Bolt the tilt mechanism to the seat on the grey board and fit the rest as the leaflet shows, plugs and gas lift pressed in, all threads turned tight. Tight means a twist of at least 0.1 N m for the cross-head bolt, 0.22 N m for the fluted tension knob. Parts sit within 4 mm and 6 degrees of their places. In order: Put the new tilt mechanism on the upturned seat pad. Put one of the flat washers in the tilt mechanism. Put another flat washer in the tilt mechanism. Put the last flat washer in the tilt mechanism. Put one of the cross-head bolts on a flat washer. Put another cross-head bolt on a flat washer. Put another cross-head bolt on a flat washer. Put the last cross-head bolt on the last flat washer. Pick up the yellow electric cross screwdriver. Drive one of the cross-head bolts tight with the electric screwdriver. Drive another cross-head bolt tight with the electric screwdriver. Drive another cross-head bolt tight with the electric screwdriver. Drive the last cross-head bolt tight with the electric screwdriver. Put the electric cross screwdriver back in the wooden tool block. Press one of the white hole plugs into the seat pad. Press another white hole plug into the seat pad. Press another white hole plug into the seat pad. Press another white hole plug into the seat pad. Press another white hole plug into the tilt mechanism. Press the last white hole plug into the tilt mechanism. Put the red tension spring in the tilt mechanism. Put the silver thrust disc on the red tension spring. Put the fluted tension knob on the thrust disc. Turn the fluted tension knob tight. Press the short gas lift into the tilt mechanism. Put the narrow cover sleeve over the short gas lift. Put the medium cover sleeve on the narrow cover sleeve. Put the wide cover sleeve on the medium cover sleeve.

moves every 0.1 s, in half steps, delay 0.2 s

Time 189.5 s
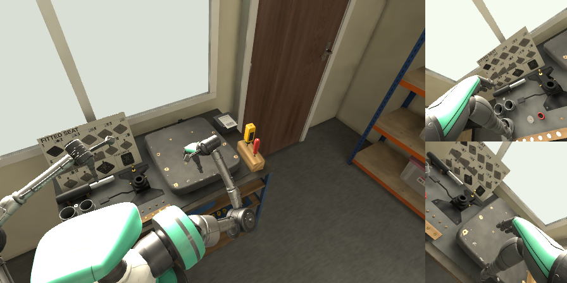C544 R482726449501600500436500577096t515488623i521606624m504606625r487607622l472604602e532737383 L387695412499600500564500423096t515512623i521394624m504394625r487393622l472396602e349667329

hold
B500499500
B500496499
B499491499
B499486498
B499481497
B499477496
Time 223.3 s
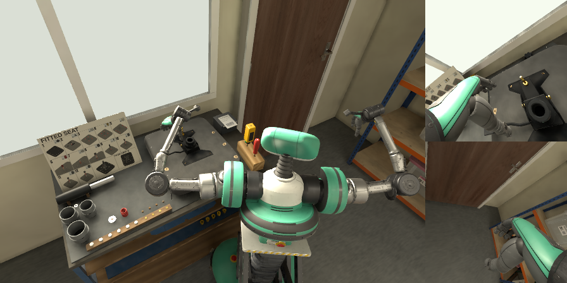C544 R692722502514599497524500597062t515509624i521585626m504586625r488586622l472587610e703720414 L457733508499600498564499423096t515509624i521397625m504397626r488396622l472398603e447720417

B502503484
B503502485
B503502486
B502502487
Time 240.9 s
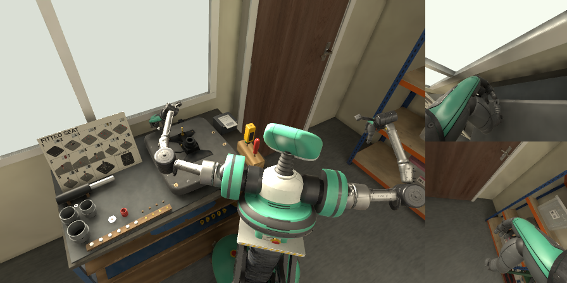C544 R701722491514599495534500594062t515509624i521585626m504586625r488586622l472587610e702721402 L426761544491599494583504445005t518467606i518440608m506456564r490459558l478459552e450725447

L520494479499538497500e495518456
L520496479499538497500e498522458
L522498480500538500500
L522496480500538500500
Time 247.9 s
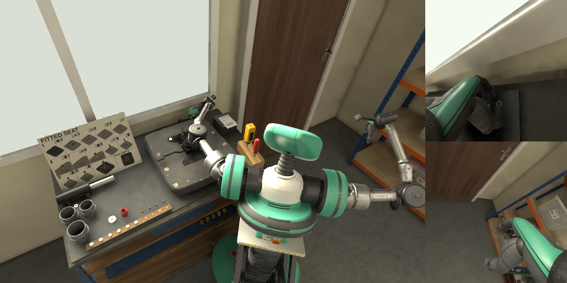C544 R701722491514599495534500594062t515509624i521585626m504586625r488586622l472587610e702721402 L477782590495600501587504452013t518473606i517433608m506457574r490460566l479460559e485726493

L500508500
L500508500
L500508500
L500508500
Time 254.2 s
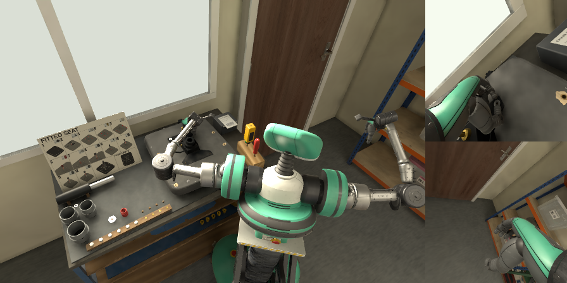C544 R701722491514599495534500594062t515509624i521585626m504586625r488586622l472587610e702720402 L475766544497600503538504408009t517471607i518438609m507456565r490458558l478459553e449725442

L499498502t500496499i501505499m500500507r500502507l501502506
L492486514499496502500t500494500
L485474531498492504500
L480470553495484509500t500497500i500505500r500500501
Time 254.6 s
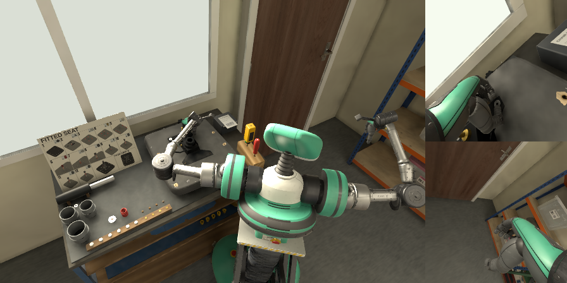C544 R701722491514599495534500594062t515509624i521585626m504586625r488586622l472587610e702720402 L474765545497600503539504408005t518468607i518439608m507457574r490460565l479461559e449725443

L475474571493476512500i500505500
L476482581492470514500t500499499i501505500
L477488583492470514500t500498500i501505500e549476602
L479494584491470516500t500497500i501504500
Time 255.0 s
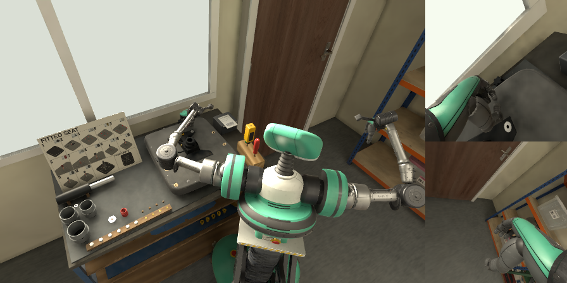C544 R701722491514599495534500594062t515509624i521585626m504586625r488586622l472587610e702720402 L469759559490599497553503415000t518465607i519445608m507457574r490460566l479461560e455722460

L482500586491470516500t500497500i500503500
L491522582491470516500t500497500
L498538574493470517500t500496500
L507558554493470517500t500495500
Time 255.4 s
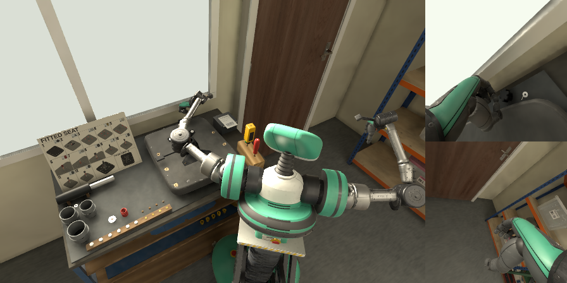C544 R701721491514599495534500594062t515509624i521585626m504586625r488586622l472587610e702721402 L465760577481597487570504429000t518462607i519449608m507456575r490460566l479461560e470719482

L516568534494474515500t500499499i500502499
L517564514496480511500t501498498i501503498m500500498r500499498l500499498
L514548499498488508500m500500497r500500497l500500498
L507526495t500498498m500500497r500500497l501500497
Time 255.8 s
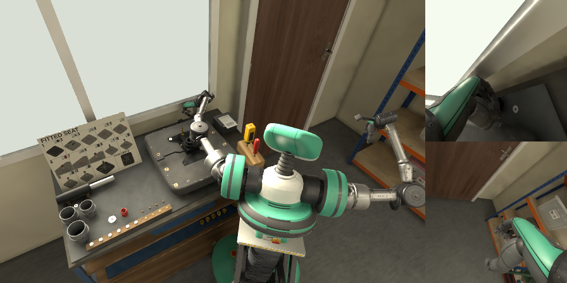C544 R701722492514599495534500594062t515509624i521585626m504586625r488586622l472587610e702721402 L467773585475594477582508443000t517461607i519449608m507456574r490460566l479461560e490724496

Lt500498499m500500497r500500497l500500497
Lm500500497
Lr500499498l500499499
L500500500m500500498l500499499
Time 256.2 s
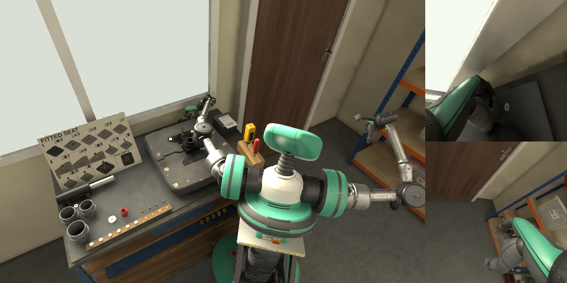C544 R701721491514599495534500594062t515509624i521585626m504586625r488586622l472587610e702721402 L468776584474594477583509445000t518460606i520449608m507456570r490460562l479461556e491726496

L500504500504500502500
L500506500507502504500
L500508500
L498510499
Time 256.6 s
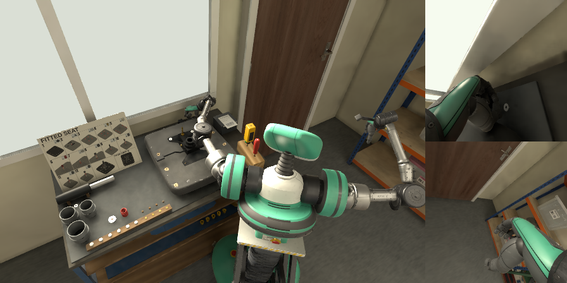C544 R701722491514599495534500594062t515509624i521585626m504586625r488586622l472587610e702721402 L468777585473594479582512444000t518460606i520449608m507456568r490459561l478460555e490726496

L500496500
hold
hold
Li500502499
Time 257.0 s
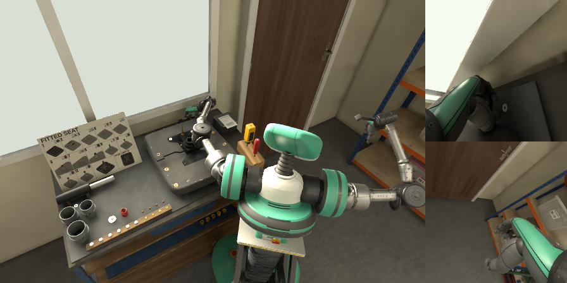C544 R701722491514599495534500594062t515509624i521585626m504586625r488586622l472587610e702721402 L468777585473594480582512444000t518460606i520449608m507456568r490459561l478460555e489726496

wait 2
L499500497t500499499
L499502497
L500498500
hold
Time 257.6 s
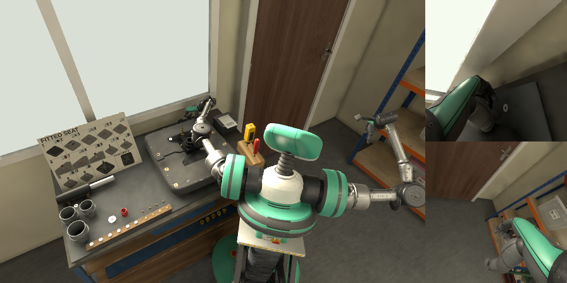C544 R701722491514599495534500594062t515509624i521585626m504586625r488586622l472587610e702721402 L468777585473594480582512444000t518460606i519449608m507456568r490459561l478460555e489726495

Li500501499
hold
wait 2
L497500501501500498500
L494500503501500494500t500500499i500499500m500500501
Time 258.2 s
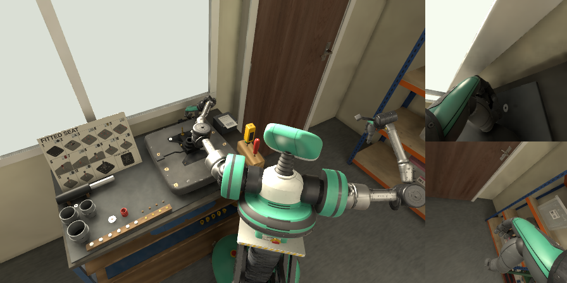C544 R701722491514599495534500594062t515509624i521585626m504586625r488586622l472587610e702721402 L468777585473594480582512444000t518461606i519449608m507456568r490459561l478460555e489726496

L493500505499500493500t500506500i499492500m500500502r500500502l500500502
L493500505499500493500t500511501i499486500m500501504r500499503
L494500503501500494500t500512501i498486500
L495500502500500496500m499501503r500500502l500500502
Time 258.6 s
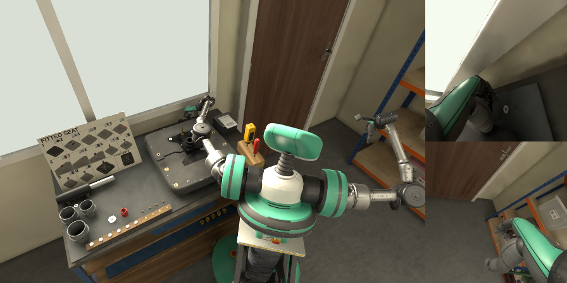C544 R701722491514599495534500594062t515509624i521585626m504586625r488586622l472587610e702721402 L467777586476595480583509444000t518463606i519444607m507456570r490459562l478460556e491726496

L496498503t500503500m499499503
L499498502501500498500r500501501
Lm500499501r500501501
Li500501500l501501501
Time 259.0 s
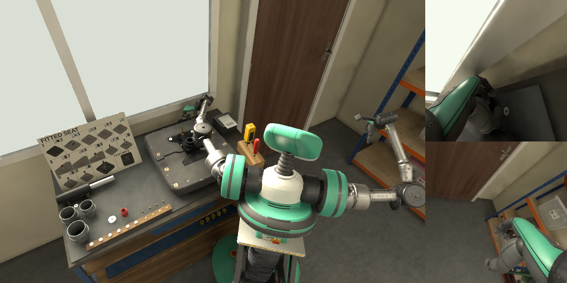C544 R701722491514599495534500594062t515509624i521585626m504586625r488586622l472587610e702721402 L466778586479596480583506444013t517473606i517433608m506457574r490459565l478460558e491726496

Lr500501501
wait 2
L498502499
L498506499
L498508499
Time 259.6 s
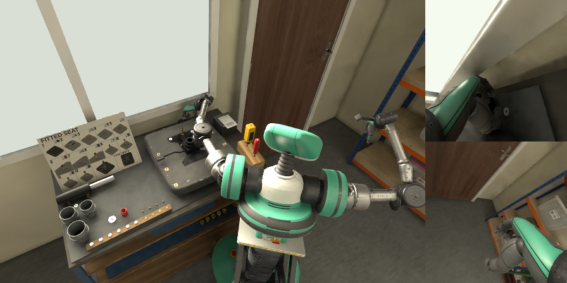C544 R701722491514599495534500594062t515509624i521585626m504586625r488586622l472587610e702721402 L466778586480596480583506444013t518473606i517433608m506456574r490460566l479461559e491726496

L500506500498500499500
L500506500
L500508500
L498508499
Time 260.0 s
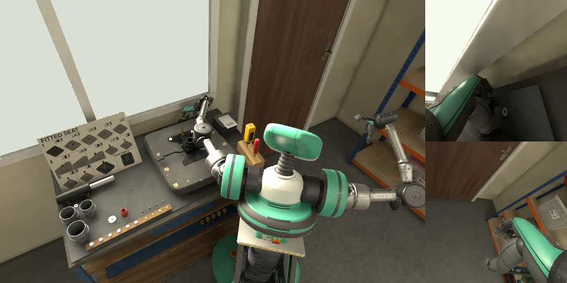C544 R701722491514599495534500594062t515509624i521585626m504586625r488586622l472587610e702721402 L466779586480596479583505444013t518473606i517433608m506456574r490460566l479461559e492727497

L500508500
L500510500
L500510500
L498508499
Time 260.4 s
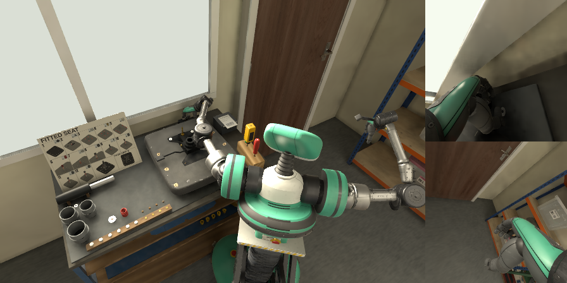C544 R701722491514599495534500594062t515509624i521585626m504586625r488586622l472587610e702721402 L466782586480596479583505444013t518473606i517433608m506456574r490460566l479461559e492728497

L500508500
L500508500
L501508498
hold
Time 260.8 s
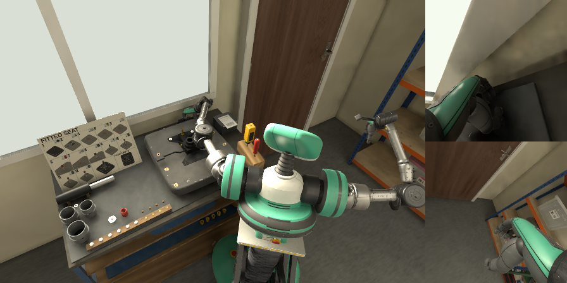C544 R701722491514599495534500594062t515509624i521585626m504586625r488586622l472587610e702721402 L466784586480596479583505444013t517473606i517433608m506456574r490460566l479461559e492729497

L498498499
hold
hold
hold
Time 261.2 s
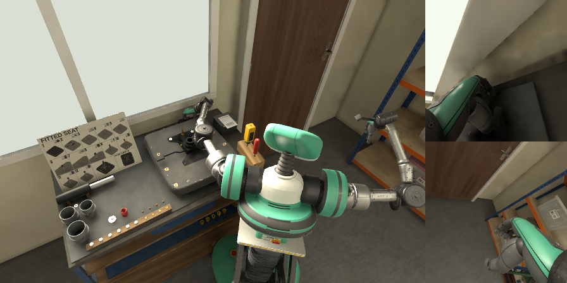C544 R701722491514599495534500594062t515509624i521585626m504586625r488586622l472587610e702721402 L466784586480596479583505444013t517473606i517433608m506456574r490460566l479461559e492729497

hold
L500500500
L502500501503500499500
L511500508508498498500
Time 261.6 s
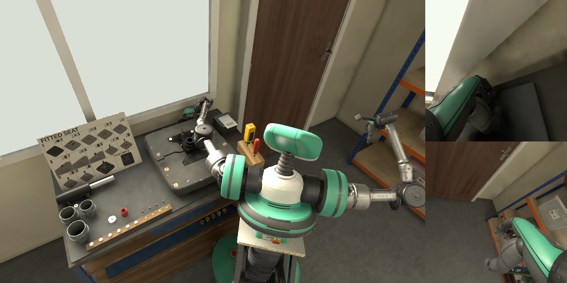C544 R701722491514599495534500594062t515509624i521585626m504586625r488586622l472587610e702721402 L466784586480596479583505444013t517473606i517433608m506456574r490460566l479461559e492729497

L518502517515498494500
L524502522520496493500
L522502521520496493500
L525502521518496492500
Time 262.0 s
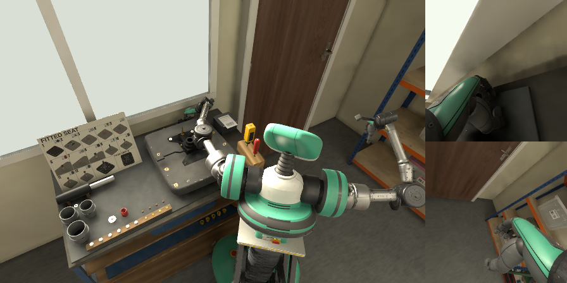C544 R701722491514599495534500594062t515509624i521585626m504586625r488586622l472587610e702721402 L470784590484598488584508447013t517473606i517433608m506456574r490460566l479461559e491729496

L522502519516496493500
L514502512510498494500
hold
hold
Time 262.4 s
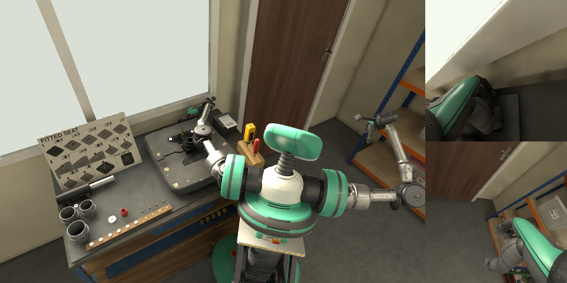C544 R701722491514599495534500594062t515509624i521585626m504586625r488586622l472587610e702721402 L474784594489599499586509450013t517472606i517433608m506456574r490460566l479461559e491730496

L501500498
L505490496
L509480491499500497500
L514482487499500493500
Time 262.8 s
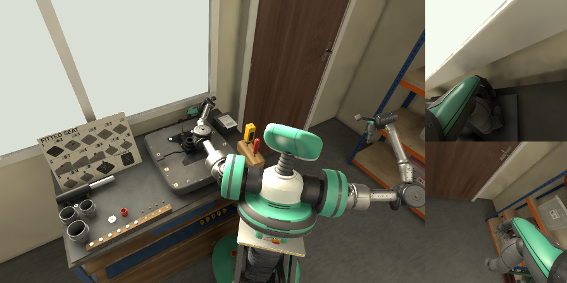C544 R701722491514599495534500594062t515509624i521585626m504586625r488586622l472587610e702721402 L475784593489599499586509450013t517473606i517433608m506456574r490460566l479461559e490730496

L516490484499500493500
L510496490
hold
L501500498498500499500
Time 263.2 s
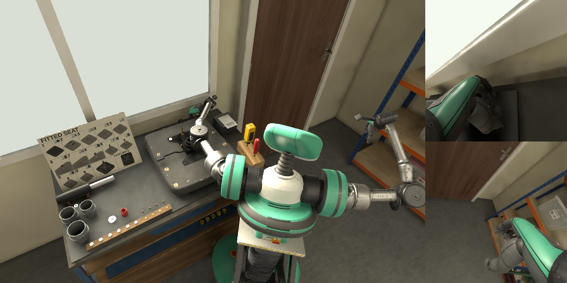C544 R701721491514599495534500594062t515509624i521585626m504586625r488586622l472587610e702721402 L478781591493600499586505450013t517473606i517433608m506456574r490460566l479461559e487728494

hold
hold
L501502498
L503504499
L501506498
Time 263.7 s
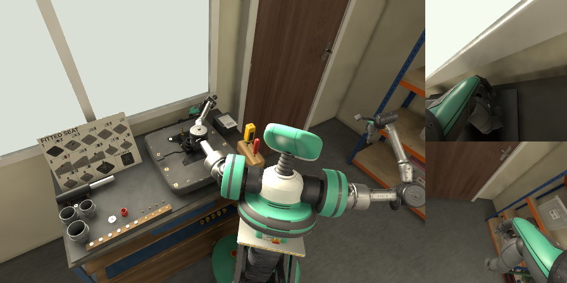C544 R701722491514599495534500594062t515509624i521585626m504586625r488586622l472587610e702721402 L478781591494600498586505450013t517473606i517433608m506456574r490460566l479461559e487728494

L501510498
L500512500
L500510500
L500510500
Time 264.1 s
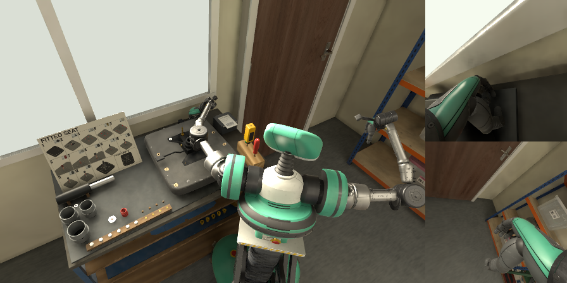C544 R701722491514599495534500594062t515509624i521585626m504586625r488586622l472587610e702721402 L478783590494600498586505449013t517473606i517433608m506456574r490460566l479461559e487729494

L500510500
L500498500
hold
hold
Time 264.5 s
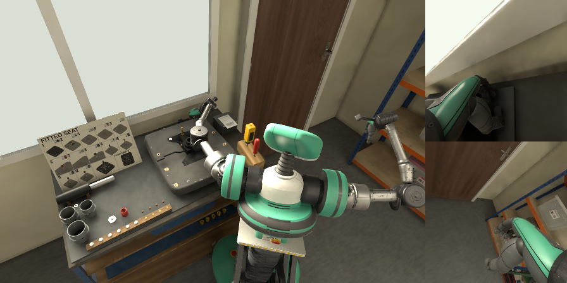C544 R701722491514599495534500594062t515509624i521585626m504586625r488586622l472587610e702721402 L478784590494600498586505449013t517473606i517433608m506456574r490460566l479461559e487730494

hold
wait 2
Lt500497500i500503500
Lt500495500i500505500
hold
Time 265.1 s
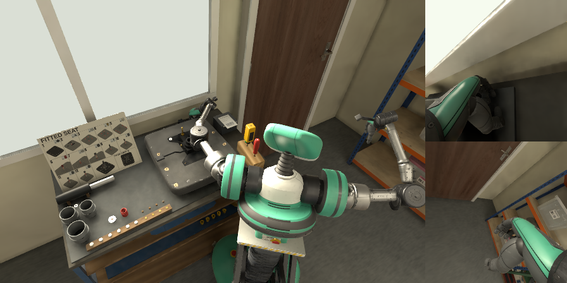C544 R701722491514599495534500594062t515509624i521585626m504586625r488586622l472587610e702721402 L478784591494600498586505450013t517473606i517434608m506456574r490460566l479461559e487730494

Li501505500
Lt500498500i501505500
Li501505500
Lt500498500i500505500
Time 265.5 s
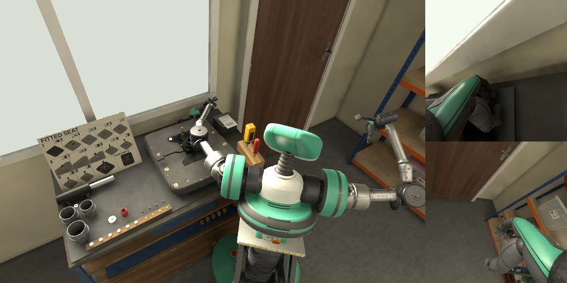C544 R701722491514599495534500594062t515509624i521585626m504586625r488586622l472587610e702721402 L478784591494600498586505450005t517468606i518440608m506457574r490460566l479461559e487730494

Lt500497500i500505500
Lt500497500i500505500
Lt500497500i501505500
Lt500497500
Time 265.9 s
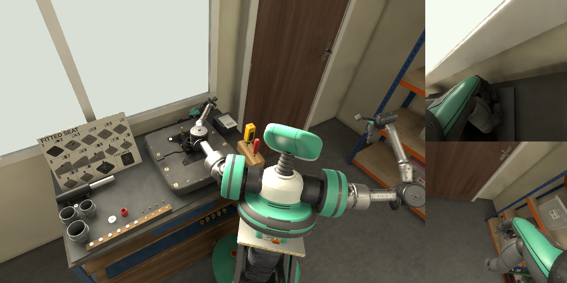C544 R701722491514599495534500594062t515509624i521585626m504586625r488586622l472587610e702721402 L478784591494600498586505450000t517465607i519446608m506457574r490460566l479461559e487730494

Lt500497500
L499502497t500497500
Lt500496500
Lt500495500
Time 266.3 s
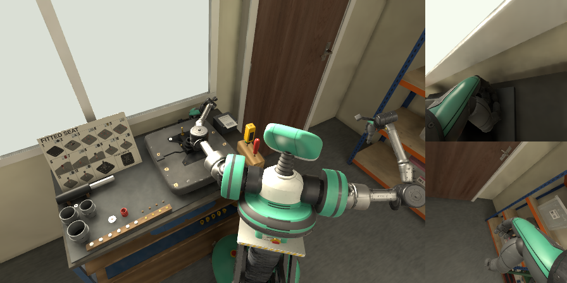C544 R701722491514599495534500594062t515509624i521585626m504586625r488586622l472587610e702721402 L478784590494600498586505449000t517462607i520448608m506457574r490460566l479461559e487730494

Lt500499499i500502499
Lt501497497i501505497m500500497r500499498l500500498
L497500501t501497497m500500498r500500498
L491492500496500503500t501500499i500499499
L486482497493502505500t500507500i498490500m500500501r500500501l500500501
L478480495489502508500t500512501i498485501m500500502l500500502
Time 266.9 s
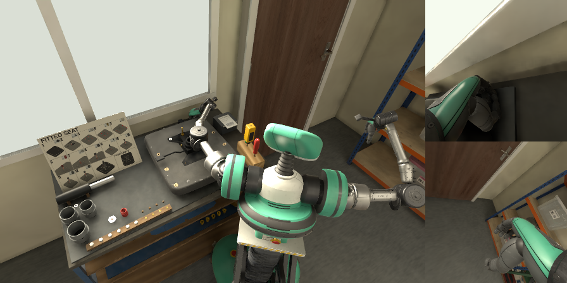C544 R701722491514599495534500594062t515509624i521585626m504586625r488586622l472587610e702721402 L478784590493600498586505450000t518460606i520450607m506456572r490460564l479461558e487729494

L472486494486502508500t500511502i498487501
L469492490485502510500t500507501r500500501
L470496488485502510500t500503500
L471498486485504510500
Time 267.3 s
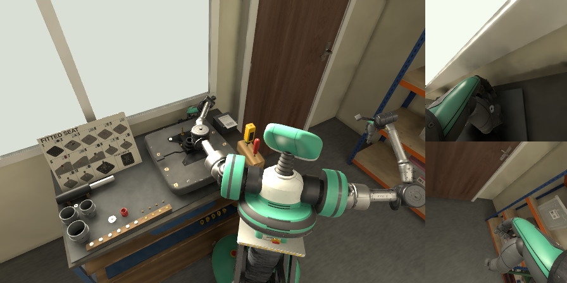C544 R701722491514599495534500594062t515509624i521585626m504586625r488586622l472587610e702721402 L472781589488599489585505448011t518471607i518435608m506457574r490460565l479461559e490728496

L474498486485502510500
L484498491
L495500497
hold
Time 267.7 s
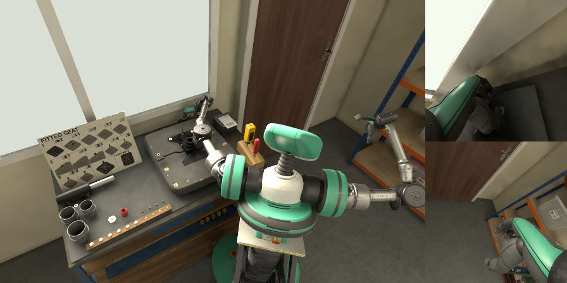C544 R701722491514599495534500594062t515509624i521585626m504586625r488586622l472587610e702721402 L466781586481596479584505446013t518473607i518434608m506456574r490460566l479461559e492728497

hold
L500500500500502500500
L500506500501502503500
L499514502503502504500
